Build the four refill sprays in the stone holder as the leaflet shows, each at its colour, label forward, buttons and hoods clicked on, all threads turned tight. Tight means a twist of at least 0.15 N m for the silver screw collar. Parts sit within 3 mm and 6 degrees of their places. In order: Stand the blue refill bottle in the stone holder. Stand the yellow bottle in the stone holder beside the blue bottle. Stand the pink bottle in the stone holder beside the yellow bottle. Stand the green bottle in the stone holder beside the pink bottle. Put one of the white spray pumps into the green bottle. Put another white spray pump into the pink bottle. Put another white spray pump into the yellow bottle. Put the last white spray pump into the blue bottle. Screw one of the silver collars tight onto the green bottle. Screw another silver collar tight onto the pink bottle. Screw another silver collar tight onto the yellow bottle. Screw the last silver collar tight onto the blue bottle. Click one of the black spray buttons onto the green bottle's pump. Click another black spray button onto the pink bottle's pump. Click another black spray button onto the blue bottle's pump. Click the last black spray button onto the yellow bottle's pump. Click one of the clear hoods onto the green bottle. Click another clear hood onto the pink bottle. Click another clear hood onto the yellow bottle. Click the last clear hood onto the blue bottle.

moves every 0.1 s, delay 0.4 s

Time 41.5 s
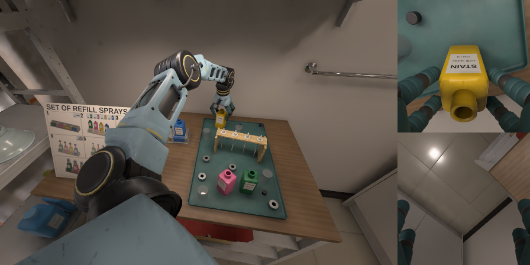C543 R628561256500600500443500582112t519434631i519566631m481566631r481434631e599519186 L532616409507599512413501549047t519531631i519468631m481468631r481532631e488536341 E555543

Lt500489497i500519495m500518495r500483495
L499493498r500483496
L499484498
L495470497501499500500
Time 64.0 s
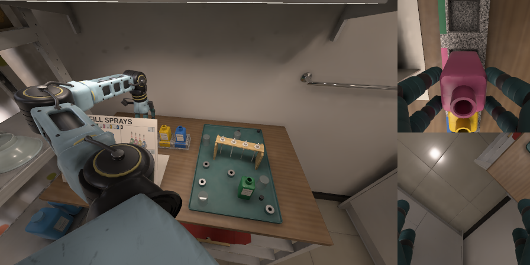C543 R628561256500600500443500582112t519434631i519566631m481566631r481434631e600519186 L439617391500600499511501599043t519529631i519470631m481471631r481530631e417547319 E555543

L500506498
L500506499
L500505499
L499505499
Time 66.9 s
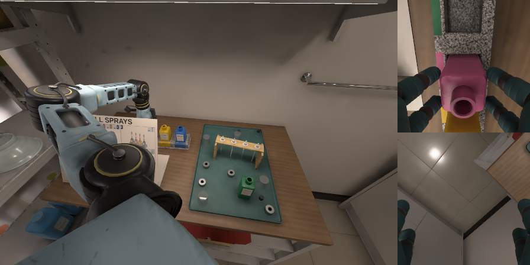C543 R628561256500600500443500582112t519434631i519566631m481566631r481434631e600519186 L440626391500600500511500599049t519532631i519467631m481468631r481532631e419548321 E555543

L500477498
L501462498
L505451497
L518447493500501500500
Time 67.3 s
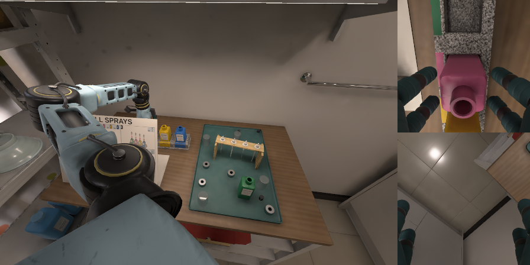C543 R628561256500600500443500582112t519434631i519566631m481566631r481434631e600519186 L440626391500600500511500599057t519537631i519464631m481464631r481536631e419548320 E555543

L532451489e500498500
L547465485500502500500
L556479482
L562491481499502500500
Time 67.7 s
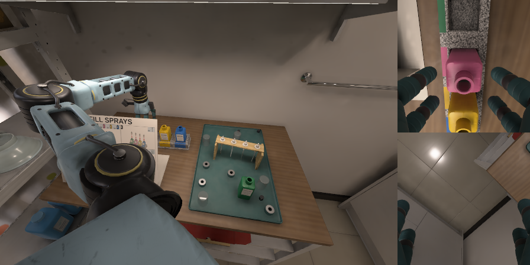C543 R628561256500600500443500582112t519434631i519566631m481566631r481434631e600519186 L440615390500600500511500599057t519536631i519464631m481464631r481536631e417546318 E555543

L565499480499502500500
L566503479
L565504478500502499500
L564504476500502499500
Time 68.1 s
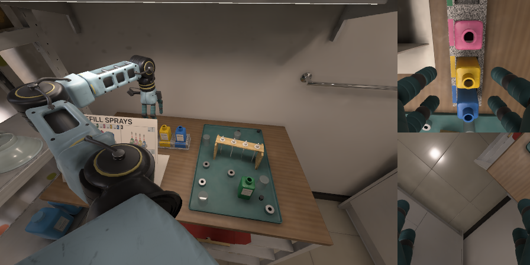C543 R628561256500600500443500582112t519434631i519566631m481566631r481434631e600519187 L454602387500600501512499599057t519536631i519464631m481464631r481536631e418545319 E555543

L563504473500502499500
L561504470500502499500
L559505467500502499500
L557505463499502500500
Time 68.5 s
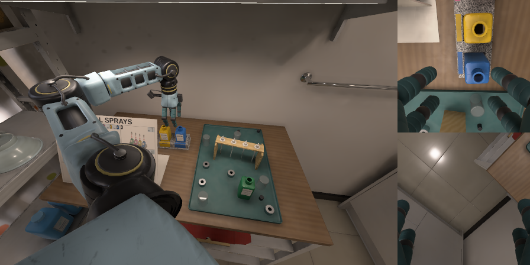C543 R628561256500600500443500582112t519434631i519566631m481566631r481434631e599519186 L476602380499600500514500599057t519536631i519464631m481464631r481536631e423546325 E555543

L555504459499502500500
L552504455500502499500
L549504452500503499500
L545504449
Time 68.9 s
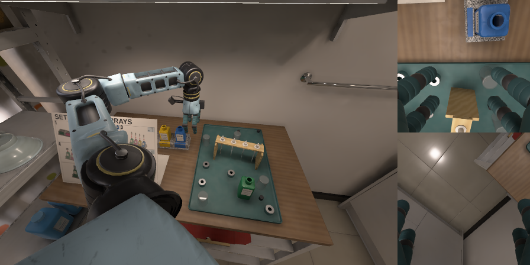C543 R628561256500600500443500582112t519434631i519566631m481566631r481434631e599519186 L500604369499600500517500599057t519536631i519464631m481464631r481536631e434550334 E555543

L543504447500502499500e537508515
L542505446499502499500
L541504446
L540505446499502500500
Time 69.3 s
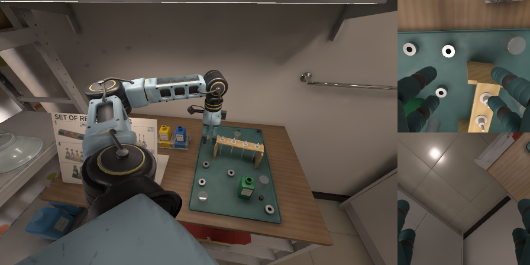C543 R628561256500600500443500582112t519434631i519566631m481566631r481434631e599519186 L518606354499600500519500598057t519536631i519464631m481464631r481536631e445554340 E555543

L539506447500502500500
L535509452
L529511459500502499500
L521514471
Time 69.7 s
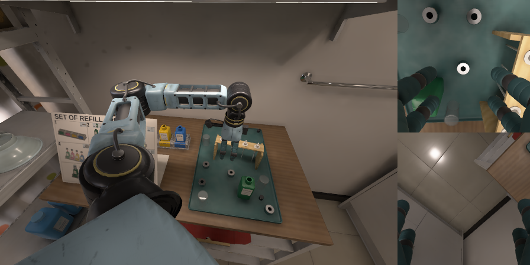C543 R628560256500600500443500582112t519434631i519566631m481566631r481434631e599519186 L531607338499600500521500598057t519536631i519464631m481464631r481536631e455556343 E555543

L513514481
L506510490
hold
L500501498
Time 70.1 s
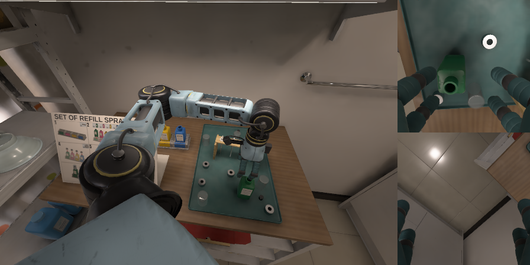C543 R628560256500600500443500582112t519434631i519566631m481566631r481434631e599519186 L543610321499600501523499597057t519536631i519464631m481464631r481536631e471560345 E555543

hold
hold
L499505500499501500500
L499512500499502500500
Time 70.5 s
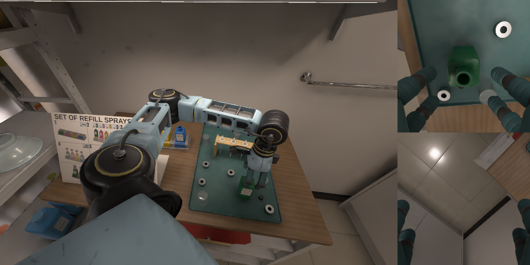C543 R628560256500600500443500582112t519434631i519566631m481566631r481434631e599519186 L547614317500600500524500597057t519536631i519464631m481464631r481536631e476562344 E555543

L498517500
L499518499
L499518499
L499518499
L499517499
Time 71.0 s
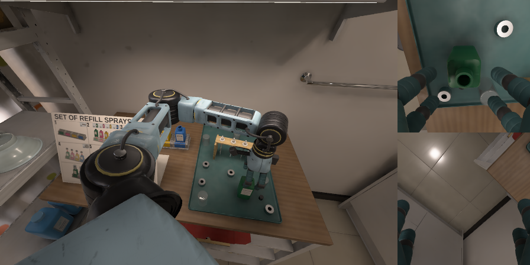C543 R628560256500600500443500582112t519434631i519566631m481566631r481434631e599519186 L547615317500600500525500597057t519536631i519464631m481464631r481536631e476562344 E555543

L499515499
L499510499
hold
hold
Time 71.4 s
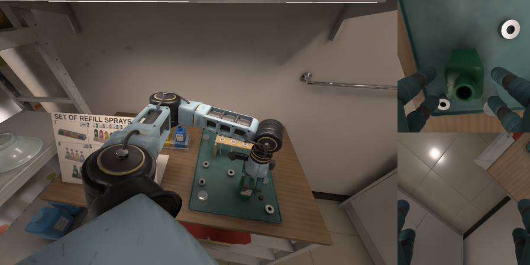C543 R628560256500600500443500582112t519434631i519566631m481566631r481434631e599519186 L547623317499600499526501597057t519536631i519464631m481464631r481536631e476565344 E555543

L499500499
hold
hold
hold
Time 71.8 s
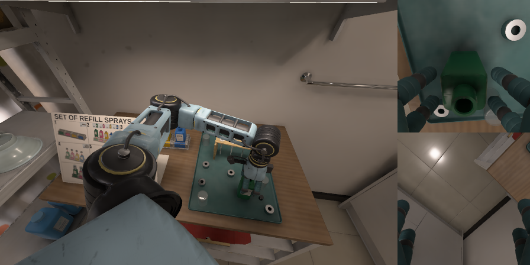C543 R628560256500600500443500582112t519434631i519566631m481566631r481434631e599519186 L547626317500600499526501597057t519536631i519464631m481464631r481536631e475566344 E555543

Lt500495500i500505500m500505500r500495500
hold
Lt500495500m500505500r500495500
Lt500495500i500505500m500505500r500495500
Lt500495500i500505500m500505500r500495500
Lt500495500i500505500m500505500r500495500
Lt500498500i500505499m500504499r500496499
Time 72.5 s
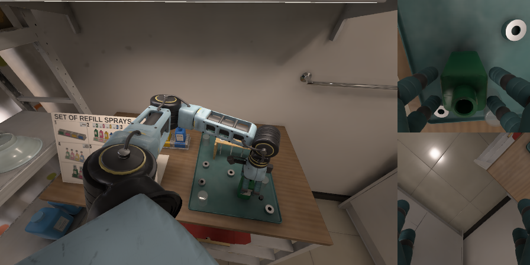C543 R628560256500600500443500582112t519434631i519566631m481566631r481434631e599519186 L547626316500600499526501597051t519533631i519466631m481466631r481534631e475566344 E555543

Lt500494499i500512498m500511498r500489498
Lt500490497i500518495m500517495r500483495
Lt500489497i500518495m500518495r500482495
L499498499m500517496
L499490500m500516496
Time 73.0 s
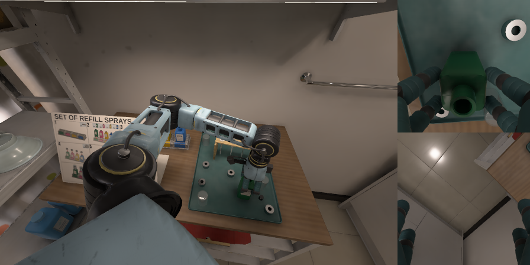C543 R628560256500600500443500582112t519434631i519566631m481566631r481434631e599519186 L547626316500600499526501597045t519530631i519469632m481470631r481531632e475566344 E555543

L498479501i500517496r500483496
L493466505
L487456511
L475455521500499500500
L465460529
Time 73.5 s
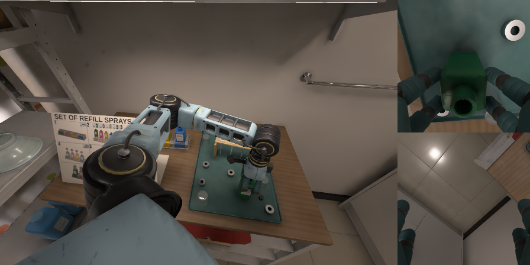C543 R628560256500600500443500582112t519434631i519566631m481566631r481434631e599519186 L547623317500600499526501597043t519529631i519470631m481471631r481530631e475565344 E555543

L456470536500498500500
L452479540
L450485543500498501500
L449487544500498501500
